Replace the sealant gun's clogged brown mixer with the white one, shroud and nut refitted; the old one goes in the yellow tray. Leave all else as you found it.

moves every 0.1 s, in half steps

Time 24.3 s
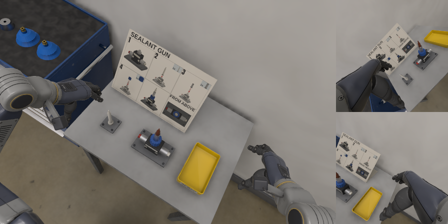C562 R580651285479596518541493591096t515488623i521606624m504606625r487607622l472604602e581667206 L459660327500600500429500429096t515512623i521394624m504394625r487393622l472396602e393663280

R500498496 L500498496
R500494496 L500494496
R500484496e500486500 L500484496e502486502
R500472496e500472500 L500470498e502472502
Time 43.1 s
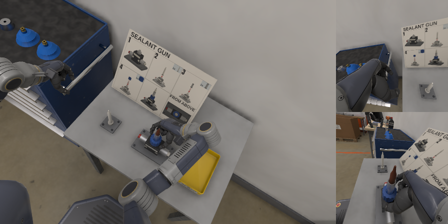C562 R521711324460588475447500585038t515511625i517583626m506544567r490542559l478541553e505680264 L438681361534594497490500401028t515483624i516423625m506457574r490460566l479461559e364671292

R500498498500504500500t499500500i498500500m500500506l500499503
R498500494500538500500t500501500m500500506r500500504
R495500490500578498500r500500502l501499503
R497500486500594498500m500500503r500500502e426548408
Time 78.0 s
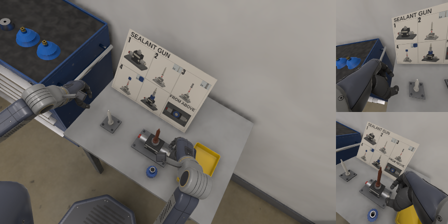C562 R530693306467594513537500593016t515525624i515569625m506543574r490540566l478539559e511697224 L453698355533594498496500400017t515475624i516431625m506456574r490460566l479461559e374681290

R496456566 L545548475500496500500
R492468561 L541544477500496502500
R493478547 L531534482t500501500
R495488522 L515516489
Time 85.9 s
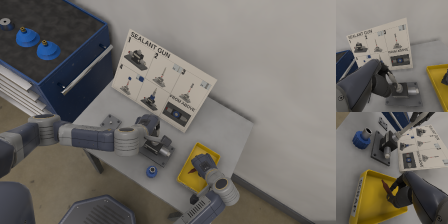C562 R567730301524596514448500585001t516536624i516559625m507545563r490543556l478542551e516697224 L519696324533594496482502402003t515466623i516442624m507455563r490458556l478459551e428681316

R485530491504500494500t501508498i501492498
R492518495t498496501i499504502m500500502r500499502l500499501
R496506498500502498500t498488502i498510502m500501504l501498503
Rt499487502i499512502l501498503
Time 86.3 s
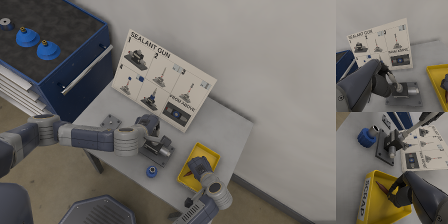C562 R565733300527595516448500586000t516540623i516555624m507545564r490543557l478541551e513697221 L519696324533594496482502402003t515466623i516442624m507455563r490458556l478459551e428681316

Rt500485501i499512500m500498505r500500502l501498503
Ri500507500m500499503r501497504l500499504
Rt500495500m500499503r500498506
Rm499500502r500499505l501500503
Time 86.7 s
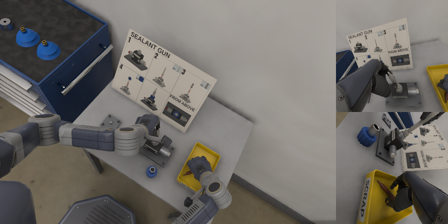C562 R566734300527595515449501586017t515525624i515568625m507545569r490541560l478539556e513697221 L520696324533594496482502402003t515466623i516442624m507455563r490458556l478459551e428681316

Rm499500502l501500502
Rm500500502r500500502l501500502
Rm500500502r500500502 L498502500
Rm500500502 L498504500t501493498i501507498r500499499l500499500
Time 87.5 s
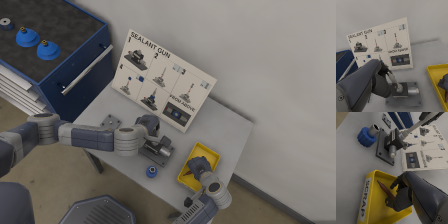C562 R565734300527595515449501586018t515524624i516569625m506544574r490540566l479539560e513697221 L519697324533594496482502402005t515468623i516440624m507455563r490459556l478459551e427680317

Lt500504500i500496500
Lt500506501i499493501m500502503r500502502l500500503
Lt500505501i499493501m500502505r500501506l501501503
Lt500504501m500501508r500501505l501501506
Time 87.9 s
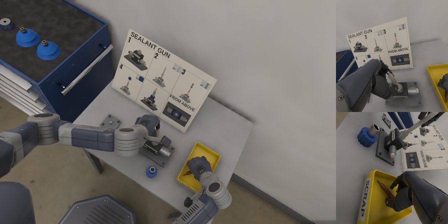C562 R566734300527595515449501586017t515524624i516569625m506543574r490540566l479539560e513697221 L519697324533594496482502402013t515473624i515434625m507457566r490460558l478459553e427680317

hold
R498494498t500497500i500503500 L494498500t500504500i500497500m499500504r500499504l501501504
R498468498 L470496504t500504500i500496500m499500502
R500440498 L442494510m500500502r500499503l500500502
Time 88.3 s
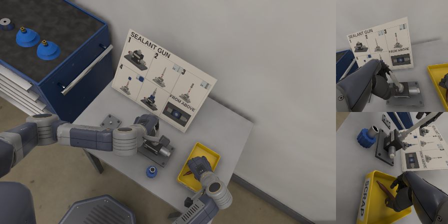C562 R566731300527595515449500586020t515522624i516571625m506543574r490540566l479539560e513697221 L517697324533594496482502402019t515477624i515430625m506457572r490460564l479461558e425681316

R498422498 L425492517m500500502r500500502l500500501
R494416498500502502500 L417490521e429516478
R484426497501512510500 L414484529500498500500e426510477
R474440496499522516500 L412482538e428508472
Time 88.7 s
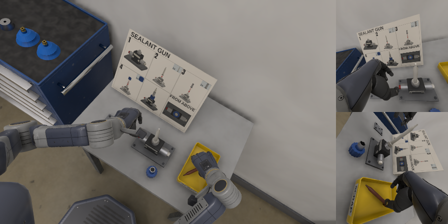C562 R565716299526595515450499587021t515521624i516572625m506543574r490540566l479539560e516697224 L502695329533594496482502402021t515478624i515427625m506457574r490460566l479461559e409685310

R468462494499526518500 L412480541500498500500e430506468
R463480492501528520500 L413480543500496500500e434502468
R461490492501530522500 L411478544498496500500e440496470
R463494492499530520500 L411478544e444494469
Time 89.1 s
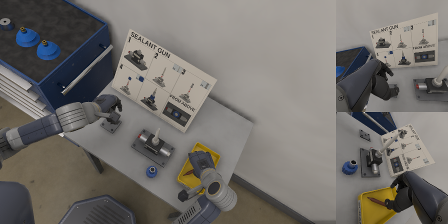C562 R556709298512599511473493596021t515521624i516572625m506543574r490540566l479539560e513697222 L480690339534594496484502401021t515478624i515427625m506457574r490460566l479461559e394686303

R463498492499528520500 L413480543500496500500e446492471
R463500490501528520500 L413480543500496500500e450490473
R465500490501530520500 L413478543498496500500e454486475
R463498492499530520500 L413478543e459484479
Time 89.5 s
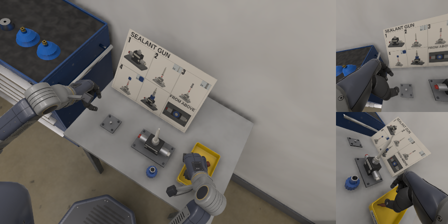C562 R547709296499600509496491599021t515521624i516572625m506543574r490540566l479539560e507698216 L461686349534594496487501401021t515478624i515427625m506457574r490460566l479461559e382684296

R463498492499528520500 L413480543500496500500e461484480
R465498490501528520500 L414480541
R465500490501530520500 L422480539500498500500
R463500490499530522500 L434482532500498500500
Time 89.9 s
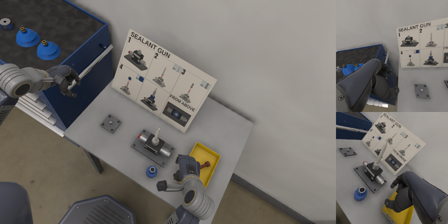C562 R539708295486598511520492598021t515521624i516572625m506543574r490540566l479539560e502697210 L442681359535594497489501401021t515478624i515427625m506457574r490460566l479461559e375681292

R465500490499528520500 L461490516
R465500488501528520500
R465502488501528520500 L502498498
R467510490501528520500
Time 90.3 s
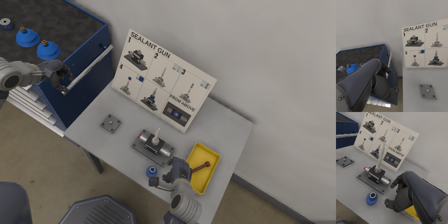C562 R530709293474595515542497591021t515521624i516572625m506543574r490540566l479539560e496696203 L437680361535594497489500401021t515478624i515427625m506457574r490460566l479461559e373680291

R475530492501520514500
R486546495498510508500
R496532496
R500510498
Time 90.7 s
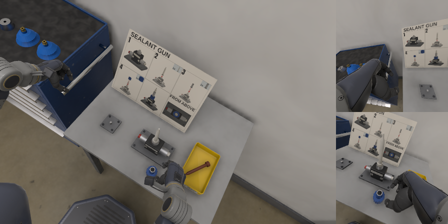C562 R527716292468593518551501586021t515521624i516572625m506543574r490540566l479539560e492694198 L437680361535594497489500401021t515478624i515427625m506457574r490460566l479461559e373680291

hold
hold
hold
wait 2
R502500498 L502500496
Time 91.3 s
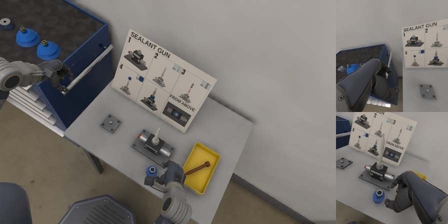C562 R527716292469593518551501586021t515521624i516572625m506543574r490540566l479539560e492694198 L437680361535594497489500401021t515478624i515427625m506457574r490460566l479461559e373680291

R504500496
hold
hold
R500500498
R498502500t500504500i499497500
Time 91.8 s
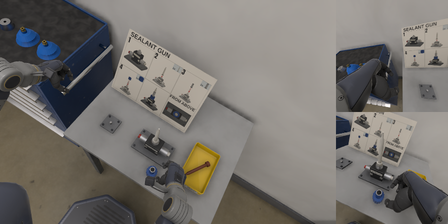C562 R527716292469593518551501586021t515521624i516572625m506543574r490540566l479539560e492694198 L437680361535594497489500401021t515478624i515427625m506457574r490460566l479461559e373680291

R490514505
R483526509502500500500t500502500i499500500
R477534509t500506499i501495499m500500499r500500499l500501499
R477534509t500501500i500498500m500500501r500499500l500501500
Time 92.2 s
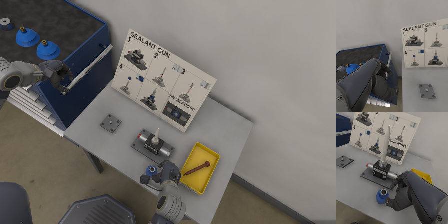C562 R524721294469593518551500586017t515525624i515570625m506543574r490540566l479539560e491693196 L437680361535594497489500401021t515478624i515427625m506457574r490460566l479461559e373680291

R477534511500502498500t500504499i501495499m500501500r500500499l500500499
R481530511t501509498i501491498m500500498r500500497l501500498
R488516505502500500500t500501500i500500501m500501500r500501500l501500500
Rt500503500i500498500m500500499r500500499l500500499
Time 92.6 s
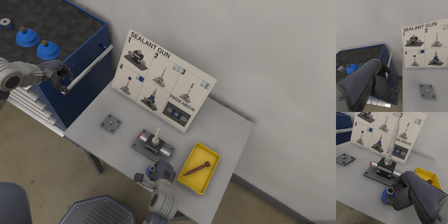C562 R520727297469593519551500586009t516530623i516564624m506543572r490540564l479539558e491693194 L437680361535594497489500401021t515478624i515427625m506457574r490460566l479461559e373680291

Rt499494501i499505501m500500502r500500502l500500502
R500500498t499500501i499498500l500500501
Rt500498501
hold
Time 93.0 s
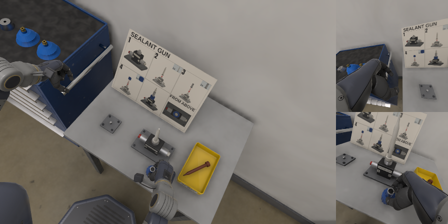C562 R520727297469593519551500586012t515528625i515565625m506543574r490540566l479539560e491692194 L437680361535594497489500401021t515478624i515427625m506457574r490460566l479461559e373680291

Ri500496500
Ri500496500
Ri501496500
Rt500505499
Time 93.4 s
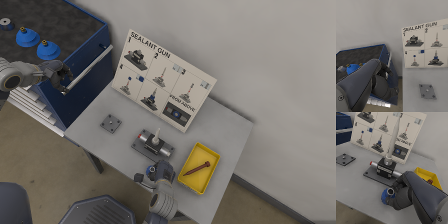C562 R520727297469593519551499586011t515527625i515562626m506543574r490540566l479539560e491692194 L437680361535594497489500401021t515478624i515427625m506457574r490460566l479461559e373680291

Rt500511497i501492497m500500498r500500498l500500498
Rt501517495i502487495m500500497r500500497
Ri502486494m500500497l501500497
Rt502516496i502486495m500500497r500500497
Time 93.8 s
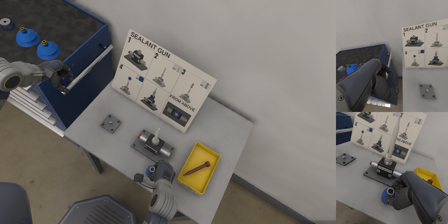C562 R520727297469593519551500586008t515530624i516561625m506544572r490540563l479539557e491692194 L437680361535594497489500401021t515478624i515427625m506457574r490460566l479461559e373680291

Rt502515496m500500497r500500497l501501497
Rm500500497
Rm500500497r500500497l500500498
Rm500500497l500500498
R502496498m500500497r500501497l500500498
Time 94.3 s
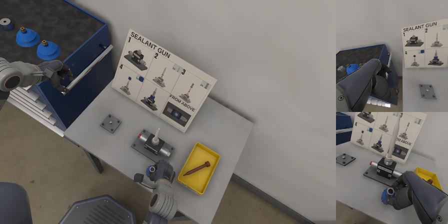C562 R520727297469593519551500586008t515530624i515561625m507544567r490540559l479540554e491692194 L437680361535594497489500401021t515478624i515427625m506457574r490460566l479461559e373680291

R502478498
R500460498m500500497l500501498
R500450498r500501498
R500446500500498500500
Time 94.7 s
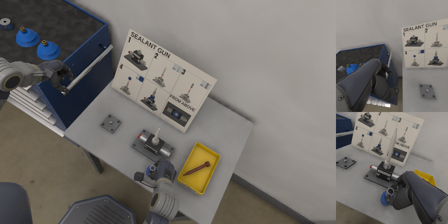C562 R520720297469593519551499586008t515530624i515561625m507544564r490541557l478541552e492693195 L437680361535594497489500401021t515478624i515427625m506457574r490460566l479461559e373680291

R500430506500492500500m500501499r499501499l500501499
R503414512500488500500
R503404514500486500500
R501400514500484500500r500502500
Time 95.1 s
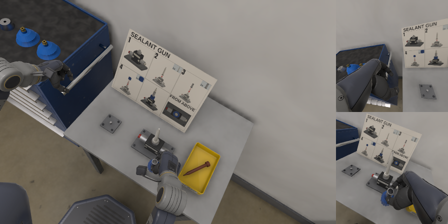C562 R520703299468593517545499589008t515530624i515561625m507545563r490542556l478542551e501697206 L437680361535594497489500401021t515478624i515427625m506457574r490460566l479461559e373680291

R503400516500484500500
R503400516498484500500
R501398516498484500500
R501400518500484500500
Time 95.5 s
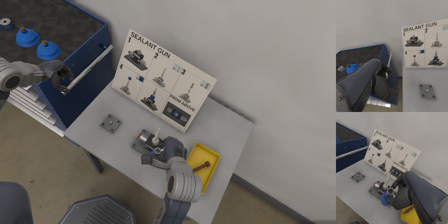C562 R520680303467594512534500594008t515530624i515561625m507545563r490544556l478542551e518696229 L437680361535594497489501401021t515478624i515427625m506457574r490460566l479461559e373680291

R502406526500482502500
R502416536500482502500
R503442552500484500500
R504470566500484500500
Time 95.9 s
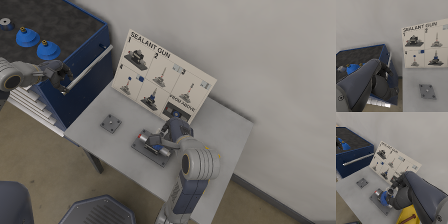C562 R520663312465594507521500598008t515530624i515561625m507545563r490544556l478542551e531685250 L437680361535594497489501401021t515478624i515427625m506457574r490460566l479461559e373680291

R502488568500486500500
R503496556502492500500
R502498530502496500500
R500498508
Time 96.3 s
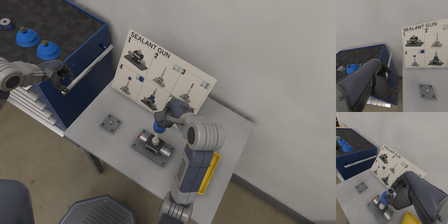C562 R521662324465594504513501599008t515530624i515561625m507545563r490544556l478542551e533680257 L437680361535594497489500401021t515478624i515427625m506457574r490460566l479461559e373680291

hold
hold
hold
L502498498
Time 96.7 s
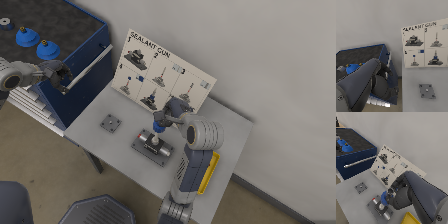C562 R521662324465594505514500599008t515530624i515561625m507545563r490544556l478542551e533681256 L437680361535594497489501401021t515478624i515427625m506457574r490460566l479461559e373680291

R502502496
R502520496500500502500
R504540496500500504500
R504552496
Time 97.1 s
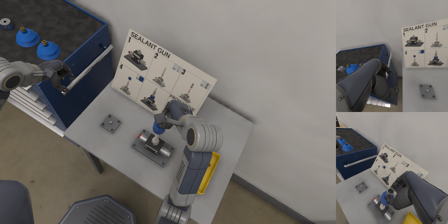C562 R521667324464593504513501599008t515530624i515561625m507545563r490544556l478542551e531683253 L438680361535594497489500401021t515478624i515427625m506457574r490460566l479461559e373680291

R502554496t503516496
R502554498
R502554498
R500560498
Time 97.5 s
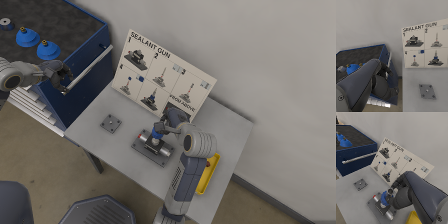C562 R521678324463593505514501599008t516530625i515561625m507545563r490544556l478542551e527689245 L438680361535594497489500401021t515478624i515427625m506457574r490460566l479461559e373680291

R500566498
R500564496
R500556496
R502540496
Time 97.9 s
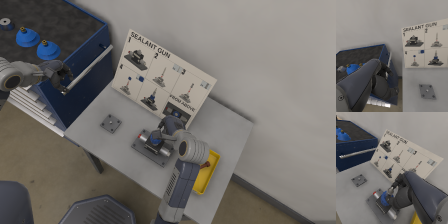C562 R521694324463593504513501599008t516530625i515561625m507545563r490544556l478542551e522693236 L438680361535594497489500401021t515478624i515427625m506457574r490460566l479461559e373680291

R502526498
R500520498
R500518498t501511497i502489497
Rt500504499i500496499
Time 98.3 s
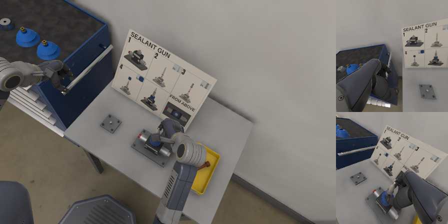C562 R521699324463593505514501599008t516530625i515562625m507545563r490544556l478542551e520695234 L438680361535594497489500401021t515478624i515427625m506457574r490460566l479461559e373680291

R500500496500502502500t500499500i500501500
Rt500498500i500502500
R500500498500500500500t500497500i500503500
Rt500496500i500504500
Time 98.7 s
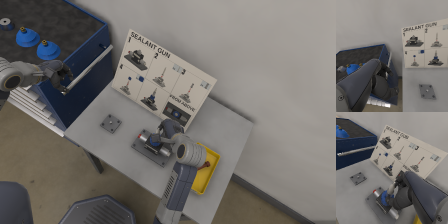C562 R521699324463593505514501599012t516528625i515564625m507545563r490544556l478542551e520695233 L438680361535594497489500401021t515478624i515427625m506457574r490460566l479461559e373680291

Rt500488500i500512500m500498503r500498503l500498504
Rt500486499i500515500m500499508r500499503l500499503
Rm499499509r500498506l501498506
Rr500499503
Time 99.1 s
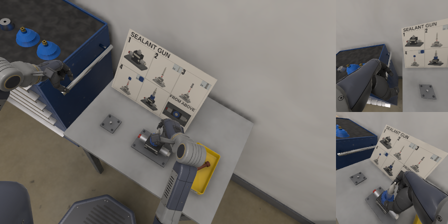C562 R521699324463593505514501599031t516515624i515578625m507543570r490542560l478540554e520695233 L438680361535594497489500401021t515478624i515427625m506457574r490460566l479461559e373680291

Rm500500504r500500502l500500503
Ri500501500r500498503l500500502
hold
R500504498500492502500r500499503l501499502
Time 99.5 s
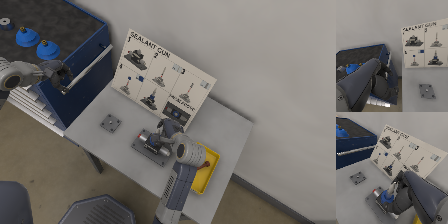C562 R521699324463593505514501599034t516513624i515580625m507543574r490540564l478539558e520695233 L438680361535594497489500401021t515478624i515427625m506457574r490460566l479461559e373680291

R500516500500468504500r500500502
R502528500498448508500
R502532502499440510500
R500530502499438510500
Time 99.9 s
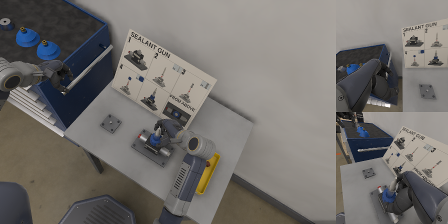C562 R521705324459591490480501598035t516512624i515581625m507543574r490540566l479539559e525692239 L438680361535594497489501401021t515478624i515427625m506457574r490460566l479461559e373680291

R498530500500438508500
R498524500500448508500t500507500i500494500
R498512500500472504500t500505501
R500502498t500510500i501491500m500500499r500501499l500500499
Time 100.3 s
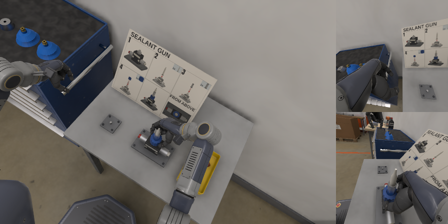C562 R521710324460588475447500585030t516515624i515578625m507543574r490540566l479539559e532686247 L438680361535594497489500401021t515478624i515427625m506457574r490460566l479461559e373680291

Rt500499500i500497500m500500501r500501500l500501500
Rt500502500i500498500
Rt501514498i501485497m500500499r500500499l500500499
Rt502526494i503474493m500500497r500500497l501500497
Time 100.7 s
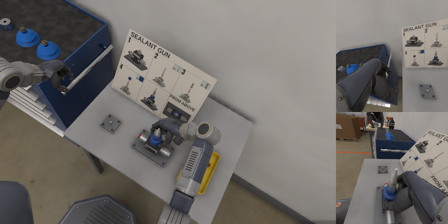C562 R521710324461589475447500585026t515517624i515574625m507543574r490541565l479539559e531687247 L438680361535594497489500401021t515478624i515427625m506457574r490460566l479461559e373680291

Rt503531491i504470490
Ri504471491m500500497r500500497
Rt503532491i504469490m500500497r500500497l501500498
Rt502531491m500500497l500500498
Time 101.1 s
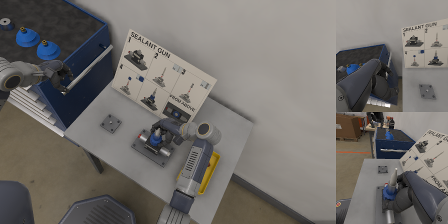C562 R521710324460588475447500585024t516519624i516573625m507543570r490540562l479539556e531687247 L438680361535594497489500401021t515478624i515427625m506457574r490460566l479461559e373680291

Rm500500497r500500497l500500498
Rt502530492i503471491m500500497r500500497l500500498
R500498496500504500500t502529492i503472491m500500497l500501498
R500498496500516500500t502528493i503472492m500500497r500501498l500501498
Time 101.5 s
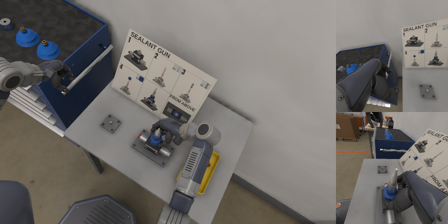C562 R521710324460588476448500585024t515519624i515573625m507543566r490540558l479540553e531687247 L438680361535594497489500401021t515478624i515427625m506457574r490460566l479461559e373680291

R502500496500530500500t503527493i503473492m500500497
R502500494502546500500m500501498l500501499
R502500492502562500500t503526493i503474492r499501499l500501499
R501500490500576500500
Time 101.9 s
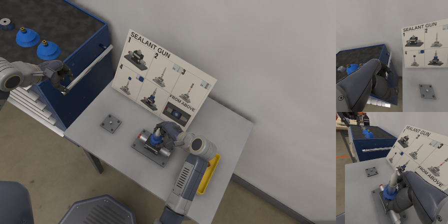C562 R521710324455589491479500598025t515519624i514573625m507544563r490541557l478541552e524693237 L438680361535594497489500401021t515478624i515427625m506457574r490460566l479461559e373680291

R501502490500586502500i504475493m500501499r499501499
R499502490500590502500r500501499
R497502490500588500500
R495502490500586500500i503474493r500501499
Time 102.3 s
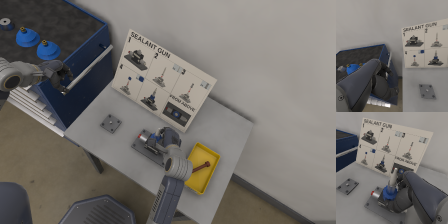C562 R521710323460588524552500586025t516519624i516574625m507545563r490542556l478541551e511698221 L437680361535594497489500401021t515478624i515427625m506457574r490460566l479461559e373680291

R495500490500586500500
R494500492500584500500
R494502494498582500500
R494502494498584500500
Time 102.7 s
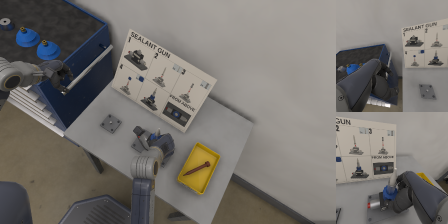C562 R521710323482588543592500538025t515519624i515574625m507545563r490543556l478541551e509698217 L437680361535594497489500401021t515478624i515427625m506457574r490460566l479461559e373680291

R494502496500588500500
R494502496500590500500
R494500498500590500500
R494500498498572500500t502525494i503475493
